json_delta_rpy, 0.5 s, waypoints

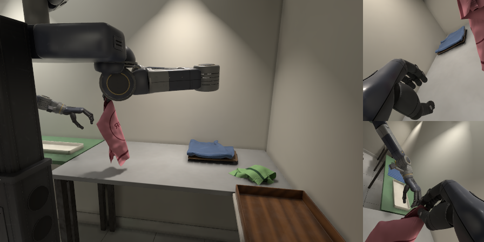R 386 -12 1152, 18 46 -87, 32 81 49, 0, tips 16 48 121, 21 60 125, 4 57 124, -12 54 122, -27 56 109. L 509 197 992, 25 -40 -88, -47 75 -47, 41, tips 15 -19 124, 21 -75 126, 4 -75 125, -13 -75 122, -28 -77 110. Base. Camera -523 -504 1259, 97 14 -21, 15 -99 2

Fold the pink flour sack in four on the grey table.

{"right": {"position": {"x": 0.9, "y": -0.2, "z": 0.0}, "rotation": {"roll": 4.3, "pitch": -1.8, "yaw": -0.1}, "thumb": {"thumb_x": 3.2, "thumb_y": 24.2, "thumb_z": -14.1}, "index": {"index_x": -1.6, "index_y": -19.3, "index_z": -7.8}, "middle": {"middle_x": 0.3, "middle_y": -7.5, "middle_z": -3.5}, "ring": {"ring_x": 0.0, "ring_y": 0.3, "ring_z": 0.0}, "little": {"little_x": 0.1, "little_y": 0.0, "little_z": 0.0}}, "left": {"position": {"x": -4.0, "y": -0.2, "z": -2.9}, "rotation": {"roll": 0.0, "pitch": 0.1, "yaw": 0.5}, "thumb": {"thumb_x": 0.1, "thumb_y": -0.1, "thumb_z": 0.0}, "index": {"index_x": -0.1, "index_y": 0.6, "index_z": 0.0}, "middle": {"middle_x": 0.0, "middle_y": 0.8, "middle_z": -0.3}, "ring": {"ring_x": 0.1, "ring_y": 0.7, "ring_z": 0.0}, "little": {"little_x": 0.1, "little_y": -0.2, "little_z": 0.0}}, "base": {"forward": 0.1, "left": 0.0, "turn_left": 0.0}}
